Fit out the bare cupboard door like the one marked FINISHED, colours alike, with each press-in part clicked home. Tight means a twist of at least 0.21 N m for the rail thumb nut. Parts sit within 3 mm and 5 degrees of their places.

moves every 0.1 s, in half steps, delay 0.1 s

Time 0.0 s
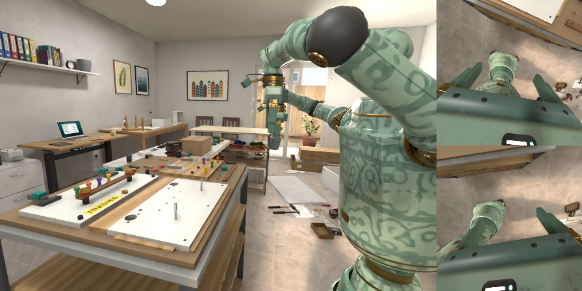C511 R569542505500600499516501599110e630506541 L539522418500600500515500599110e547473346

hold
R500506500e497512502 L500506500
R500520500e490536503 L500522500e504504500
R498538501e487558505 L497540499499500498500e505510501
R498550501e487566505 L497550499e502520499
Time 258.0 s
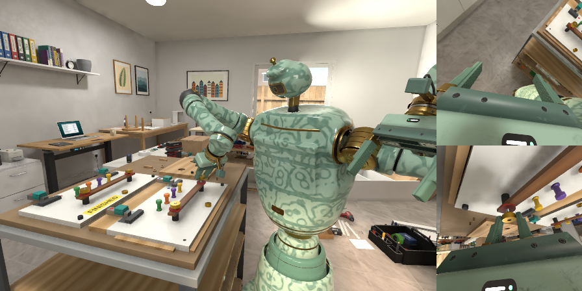C511 R484573444465580550419501442029e469499475 L568534336443581487478500597110e655536341

hold
hold
hold
R501498502
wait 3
R503506501
R503510501500500500513
R501508502
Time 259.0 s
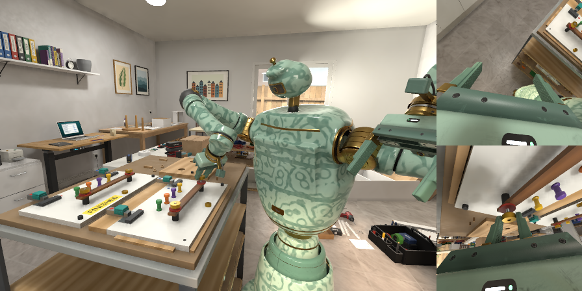C511 R485574444465580549419501442029e469499475 L568534336443581487478500597110e655536341

hold
hold
R500500500499500498500
R500500500493494495500
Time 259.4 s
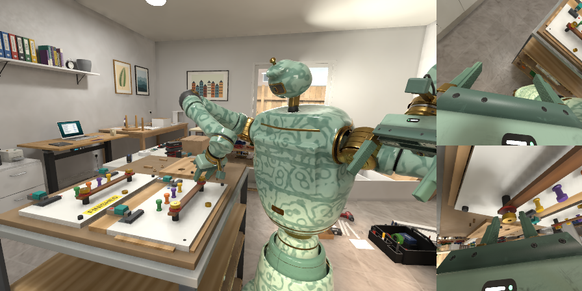C511 R485575445465580549419501442042e469500474 L568534336443581487478500597110e655536341

R500502500488488491500
R500504500483482487500
R499504498478478482500
R501504497479478480500
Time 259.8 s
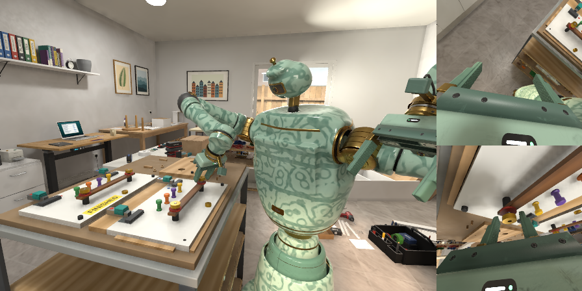C511 R484575444467585540424501436042e465503480 L568534336443581487478500597110e655537341

R502504499479476480500
R502504499481476479500
R502502499480478477500
R503502501482478476500e486558564
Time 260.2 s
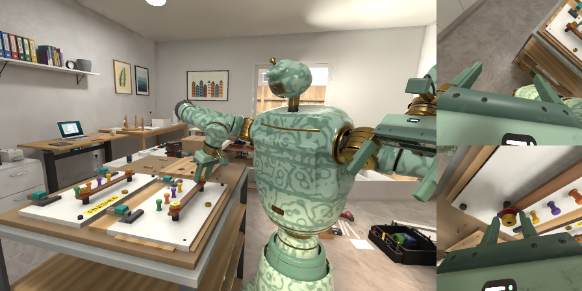C511 R484576444475594522436501423042e460511494 L568534336443581487478500597110e655537341

R503502501484476477500
R503502501484476477500
R503502501486478476500
R504500502488482479500
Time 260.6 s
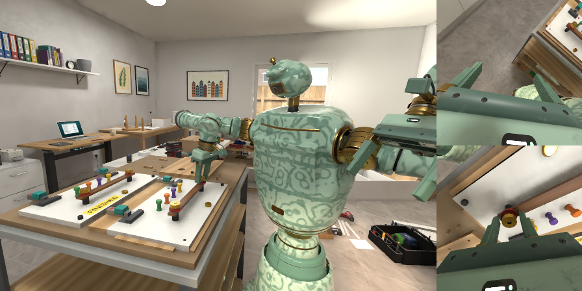C511 R485576444490599506450500414042e458522506 L568534336443581487478500597110e655536341

R504500502491486484500
R503500501495492491500
hold
hold
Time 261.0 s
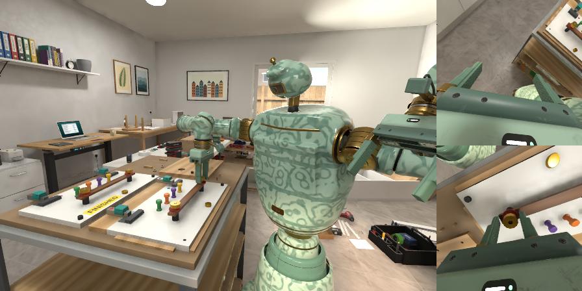C511 R485576444501600499459500409042e458528512 L568534336443581487478500597110e655536341

R500498500500500500460
R501498502500500500460
R501500502500500500460
R501500502500500500490
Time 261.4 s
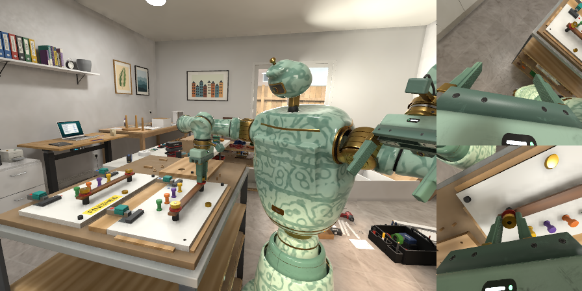C511 R485576444502600499459500409028e458528512 L568534336443581487478500597110e655536341

R501500502500500500490
R501500502500500500490
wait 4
R502500503500544500500
R502500503500590500500
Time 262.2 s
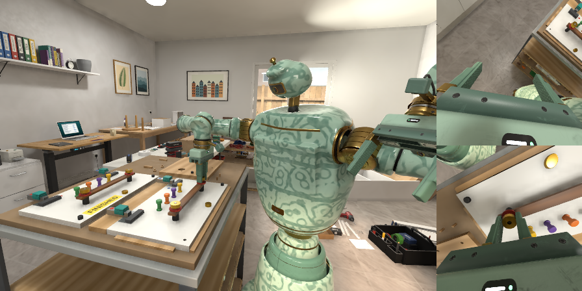C511 R485576444502600499458500409027e458528512 L568534336443581487478500597110e655536341

R502500503500612500500
R503500505500614500500
R503500505499616498500
R503500505501616497500
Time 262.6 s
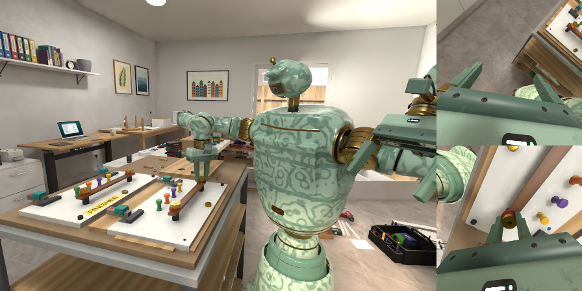C511 R485576443501600499410501457027e459522513 L568534336443581487477500597110e655536341

R506500506502614499500
R506500506502614499500
R507500508501614497500
R508500507501616497500
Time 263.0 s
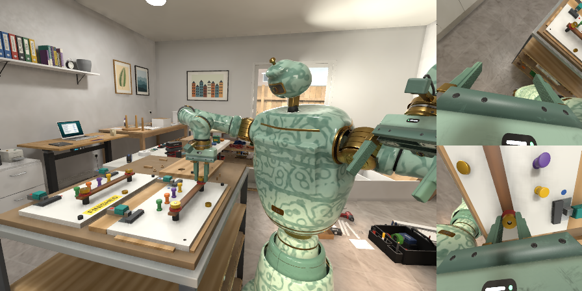C511 R484576443501600499407502536027e460515513 L568534336443581487478500597110e655536341

R508500507502616499500
R510500506501616497500
R510500506501614497500
R509500504501606497500
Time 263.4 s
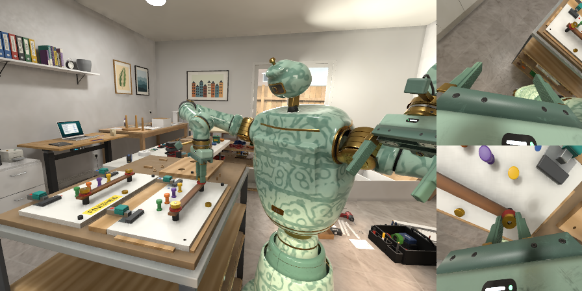C511 R484576443501600499464502593027e462509513 L568534336443581487478500597110e655536341

R511500503501568497500
R511500503501528497500
hold
hold
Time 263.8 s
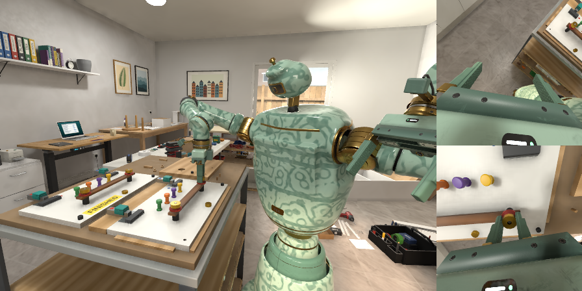C511 R484576444501600499513501599027e463505513 L568534336443581487478500597110e655536341

R510500501501500497515
hold
hold
hold
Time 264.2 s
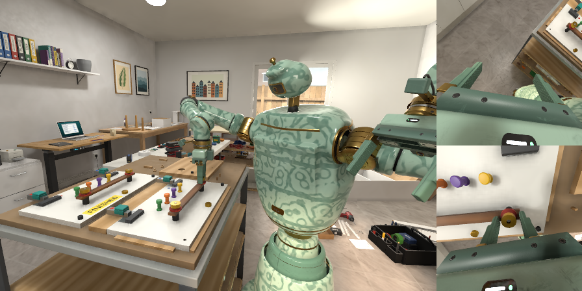C511 R485576444502600499513500599042e463504513 L568534336443581487478500597110e655536341

R501500502500494500500
R501498502500456500500
R500498500500412500500
R500500500500392500500e487538505
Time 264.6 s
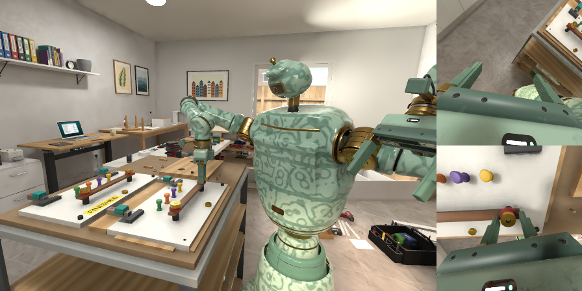C511 R485576444502600499501501600042e463505513 L568534336443581487478500597110e655536341

R500500500500386500500
R500500500500386500500
R500500500500386500500
R500500500500388500500
